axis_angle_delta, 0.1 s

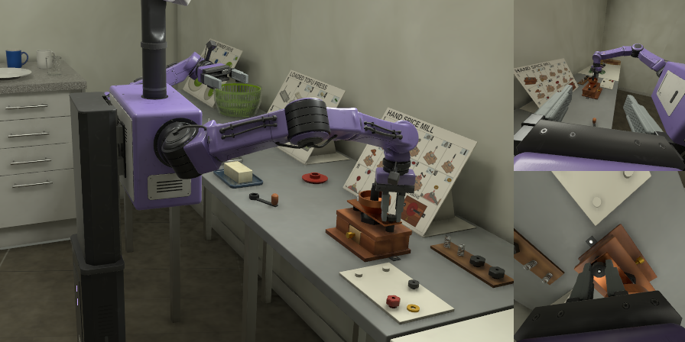R 595 -305 109, 0 0 -100, -91 42 0, 24. L 371 323 344, 31 -95 -7, -95 -30 -7, 94. Base. Camera -345 -1723 784, 35 88 -32, 93 -36 3

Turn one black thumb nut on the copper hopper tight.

right position: 0.0 0.0 0.0; rotation: 0.00 0.00 -1.00 27.0; gripper: 1.9
left position: 0.0 0.0 0.0
base: 0.0 0.0 0.0
